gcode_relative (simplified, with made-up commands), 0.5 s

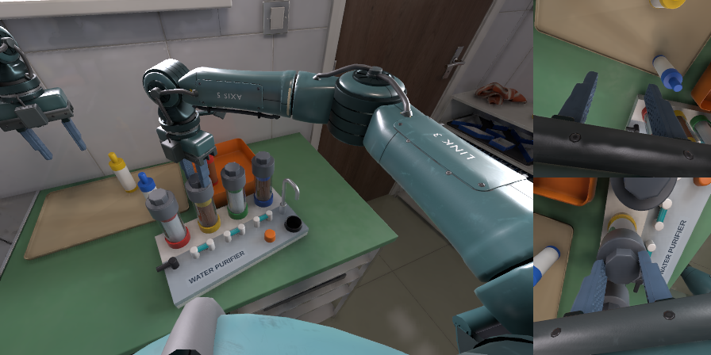R 510 38 1013, 0 -1 -100, -73 -68 0, 36. L 625 316 1062, 0 -1 -100, 30 -95 1, 54. Base. Camera 110 -21 1361, 71 -18 -68, -25 -97 0

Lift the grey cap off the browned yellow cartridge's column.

T1 G91 G1 X-0.2 Y0.5 Z0.6 A0.2 B-0.1 C54.9 S26.5
